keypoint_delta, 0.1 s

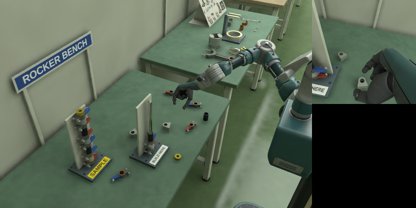R 111 889 1102, -31 88 -36, -79 -3 61, 24, tips 15 20 124, 15 74 125, 7 44 74, -10 40 66, -22 39 60. Base. Camera 1825, 0 63 78, 100 0 0

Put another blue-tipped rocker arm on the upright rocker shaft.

R504502541530505504519503485t500500500m500500499r500500500l500500500
